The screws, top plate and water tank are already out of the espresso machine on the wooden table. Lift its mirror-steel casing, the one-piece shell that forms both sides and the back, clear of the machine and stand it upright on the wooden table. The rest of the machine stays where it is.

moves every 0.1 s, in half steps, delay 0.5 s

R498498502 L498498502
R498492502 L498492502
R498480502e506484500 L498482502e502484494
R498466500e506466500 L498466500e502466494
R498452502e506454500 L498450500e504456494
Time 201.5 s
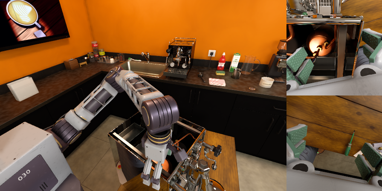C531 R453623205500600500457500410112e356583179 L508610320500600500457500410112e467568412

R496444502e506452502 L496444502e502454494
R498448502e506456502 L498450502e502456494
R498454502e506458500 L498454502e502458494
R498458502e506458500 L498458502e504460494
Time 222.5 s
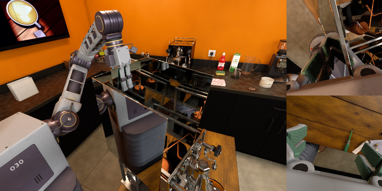C531 R453609205500600500457500410112e356569179 L479562379513598488573482434013e410555449

R494484498e504486500 L494466498e494496508
R494470498e506470500 L494454498487500485500e493482510
R496456498e506456500 L494442498485500481500e495472512
R494450500e506452502 L494434500e500466508
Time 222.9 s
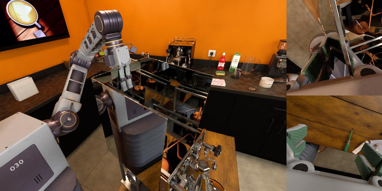C531 R453609205500600500457500410112e356569179 L479562379513598488573482434013e410555449

R494440500e506450502 L494426500e504456500
R496440498e506450502 L494424500e506452498
R496448498e506450502 L494432498487498483500e504458502
R494452498e506452502 L494438498e504462504
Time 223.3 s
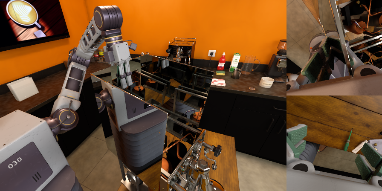C531 R453604205500600500457500410112e356564179 L479556379515598486573479434013e408550449

R494452500e506452502 L494438500e508460504
R494452500e506452502 L494436502e510456501
R494452500e506452502 L494436500489500485500e508456500
R496452498e506454500 L494436498e508456500
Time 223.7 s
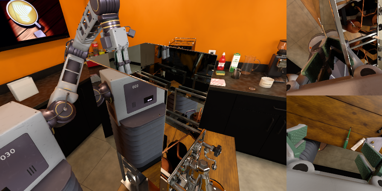C531 R453592205500600500457500410112e357553180 L479544379516598485572478434013e408539449

R496452498e506454500 L492438498e508458502
R494452498e506452502 L492436500e510458501
R494454498e504452502 L492440500489500485500e510458503
R494464498e504456500 L492450500e512464505
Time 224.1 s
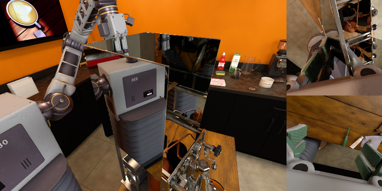C531 R453582205500600500457500410112e356543180 L480534379516597485572478434013e408529449

R494478498e504472500 L492464500e512488509
Le514498505
hold
hold
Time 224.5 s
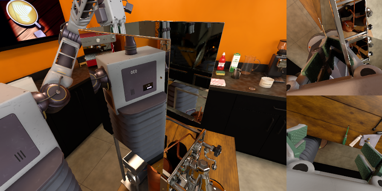C531 R453572205500600500457500410112e356533180 L480525379517597485572477435013e407519449

hold
hold
L497476512
L505476526489498487500
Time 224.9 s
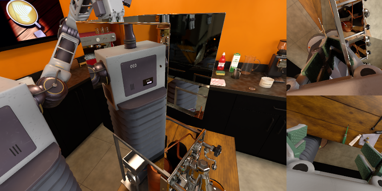C531 R453570205499600500457500410112e356529179 L479523379518597484572476435013e408517451

L514476543487494485500
L521476557487492485500
L526474574489492483500
L529476586489492485500e482502501
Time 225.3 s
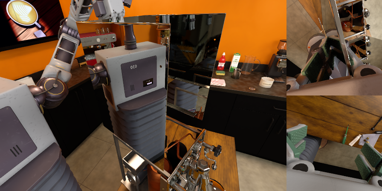C531 R453570205500600500457500410112e356529179 L480522380518597484572476435013e408518451

L533478592489490483500e472492496
L531478596489488483500e470488492
L535478594489488481500
L541480592491488483500
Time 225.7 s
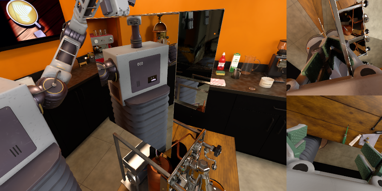C531 R453570205500600500457500410112e356529179 L485521392520596483574473438013e408523454

L545480591491488485500
L547482591491488485500
L547480591491490485500e530488496
L545482589493490486500e525472487
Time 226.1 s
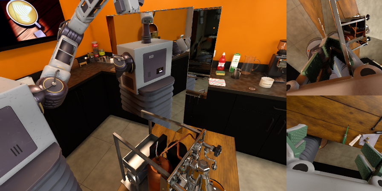C531 R453570205500600500457500410112e356530179 L494521412522596482577471443013e402521453

L539492584493490484500e519476489
L534510574495490482500e518498503
R492496498 L519542551495492482500e507526520
L507570524e492544532
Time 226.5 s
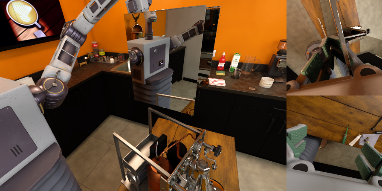C531 R454570205500600500457500410112e356530179 L506521432523596483581471449013e408521452

L498586504e486548533
L494586494e484542529
L492586492491502487500e483540525
L494584492e487534519
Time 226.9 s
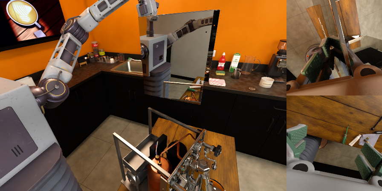C531 R453570205500600500457500410112e356530179 L515528449525596486584471455013e410519451

L496584494493500490500e493526514
L498582494e499524512
L498584496493500488500e501522510
L498584496493500488500e504520508
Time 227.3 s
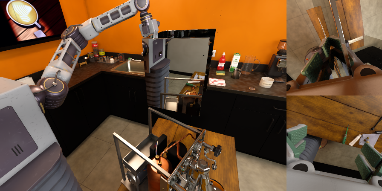C531 R453569205500600500457500410112e356529179 L516551450525596486584471454013e405527456

L496584494e510522509
L496582494495502490500e516522509
L498582494e518520507
L498584494493500488500e522522507
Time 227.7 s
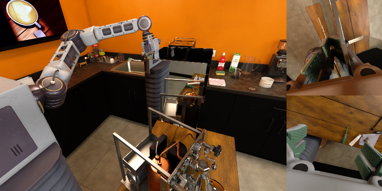C531 R453570205500600500457500410112e356529179 L518574449523596486585473454013e403531457

L498584494e522524507
L494582496493500488500e524526507
L492576498e526524505
L492570498e524524505
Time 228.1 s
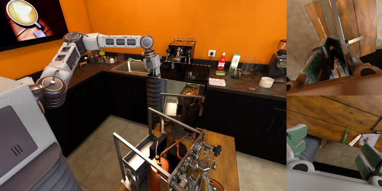C531 R453569205500600500457500410112e356529179 L519597448521597488585476454013e404533458

L494552498e522524505
L496536496e520524505
L498516494493500486500e520518503
L498504494495500486500e516518503
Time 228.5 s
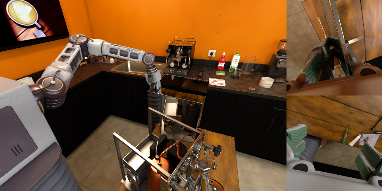C531 R454570205500600500457500410112e356530179 L519619448520597488586476454013e409536459

L498498494
L496498496495500490500
L498492496
hold
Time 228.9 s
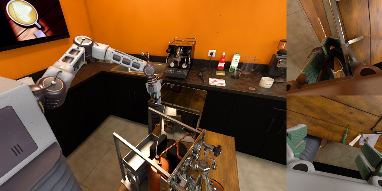C531 R453569205500600500457500410112e356529179 L520633447519597488586477454013e413539460

hold
L498500496504500502515
L498494496504500504538
hold
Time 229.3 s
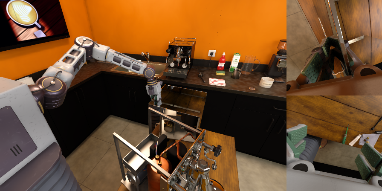C531 R453569205500600500457500410112e356529179 L520634447521597488585476454013e414540460

L494498500
hold
L494496500500500498515
L494482500
